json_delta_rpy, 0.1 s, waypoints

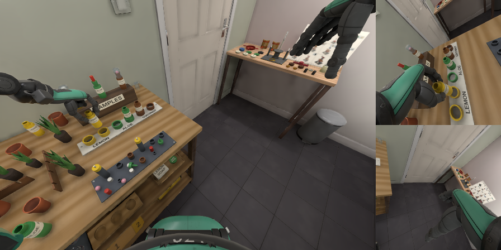R 425 -275 349, 0 -1 -100, 100 0 0, 96, tips 15 -12 123, 21 106 124, 4 106 125, -13 107 122, -28 104 102. L 483 380 120, 0 0 -100, -93 38 0, 24, tips 15 -26 124, 24 -65 125, 6 -65 125, -10 -43 56, -22 -41 51. Base. Head 0 42. Camera 133 0 462, 66 0 -75, 0 -100 0

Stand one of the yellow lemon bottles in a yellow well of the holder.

{"right": {"position": {"x": -0.2, "y": -0.4, "z": 0.1}, "rotation": {"roll": 0.5, "pitch": -0.2, "yaw": 0.0}}, "left": {"position": {"x": -1.8, "y": -2.0, "z": -22.7}, "rotation": {"roll": 0.0, "pitch": 0.0, "yaw": -2.5}, "grip": 0.10, "thumb": {"thumb_x": 1.0, "thumb_y": -11.1, "thumb_z": -2.8}, "index": {"index_x": -1.1, "index_y": 6.7, "index_z": -1.9}, "middle": {"middle_x": -0.1, "middle_y": 4.4, "middle_z": -1.6}, "ring": {"ring_x": -0.1, "ring_y": -0.2, "ring_z": -0.1}, "little": {"little_x": 0.7, "little_y": 0.8, "little_z": 0.4}}, "base": {"forward": 0.3, "left": 0.0, "turn_left": -0.1}, "head": {"pan": 0.0, "tilt": -0.3}}
